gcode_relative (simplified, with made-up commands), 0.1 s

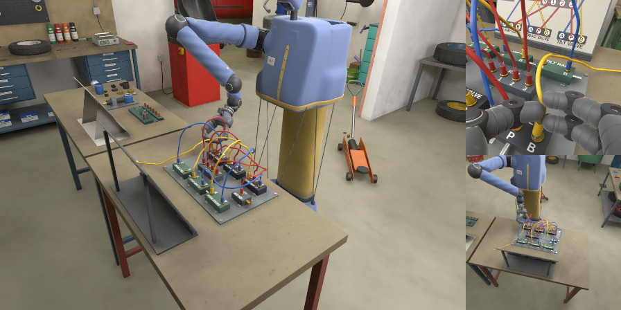R 714 148 98, 80 33 -49, 38 -92 0, 0, tips 0 -10 159, 15 8 161, -15 10 160. Base. Camera 1443 1296 830, -52 -69 -51, -80 60 1

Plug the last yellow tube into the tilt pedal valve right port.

G91 G1 X-0.7 Y0.3 Z-1.5 A0.0 B0.0 C0.0 S0.4
M100 (middle) 0.0 -1.2 0.1
